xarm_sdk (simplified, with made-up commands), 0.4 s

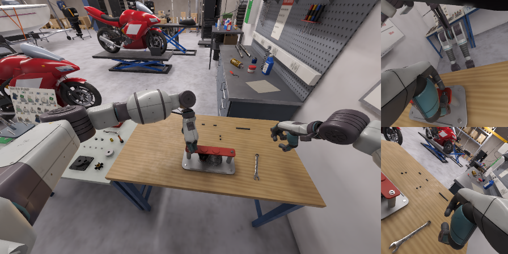R 594 -364 179, 0 -1 -100, 96 26 0, 8, tips 24 38 133, 26 78 135, 9 54 93. L 566 67 114, 0 1 -100, 89 45 1, 6, tips 24 -39 133, 26 -77 135, 9 -54 90. Base. Camera 157 10 670, 71 9 -70, 12 -99 0
right.set_servo_cartesian([593.6, -364.4, 179.3, -179.8, 0.6, 105.3])
right.set_gripper_position(59)
right.move_thumb(23.7, 37.6, 133.2)
right.move_index(26.1, 78.3, 135.3)
right.move_middle(8.7, 54.3, 92.7)
left.set_servo_cartesian([565.7, 67.5, 114.2, 179.6, -0.3, 116.7])
left.set_gripper_position(46)
left.move_thumb(23.8, -38.8, 132.8)
left.move_index(26.3, -77.2, 135.4)
left.move_middle(8.9, -54.0, 90.0)
base.move(0.0, 0.0, 0.0)

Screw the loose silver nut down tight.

right.set_servo_cartesian([593.8, -364.5, 179.4, -179.8, 0.6, 105.3])
right.set_gripper_position(63)
right.move_thumb(23.8, 37.5, 133.2)
right.move_index(25.8, 78.6, 135.3)
right.move_middle(8.7, 54.4, 92.2)
left.set_servo_cartesian([568.3, 68.6, 113.9, 179.7, 0.3, 162.0])
left.set_gripper_position(44)
left.move_thumb(23.8, -39.0, 132.7)
left.move_index(26.4, -77.1, 135.5)
left.move_middle(8.9, -54.7, 92.8)
base.move(-0.1, -0.1, 0.0)
